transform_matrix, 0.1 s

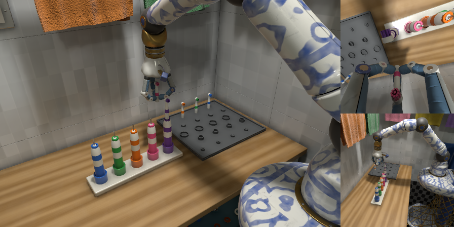R 609 87 184, 3 -1 -100, 71 70 2, 8, tips 0 -13 132, 11 6 132, -9 6 133. Base. Camera -53 477 567, 72 -48 -50, -56 -83 -2
matrix: -0.701 0.713 0.033 0.609 0.713 0.701 -0.010 0.087 -0.030 0.016 -0.999 0.184; gripper: 0.008; thumb: 0.000 -0.013 0.132; index: 0.011 0.006 0.132; middle: -0.009 0.006 0.133
base: 0.000 0.000 0.000

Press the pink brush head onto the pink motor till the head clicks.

matrix: -0.699 0.715 0.015 0.595 0.715 0.699 -0.012 0.125 -0.019 0.003 -1.000 0.216; gripper: 0.000; thumb: 0.000 -0.004 0.127; index: 0.000 0.000 0.124; middle: 0.002 -0.002 0.124
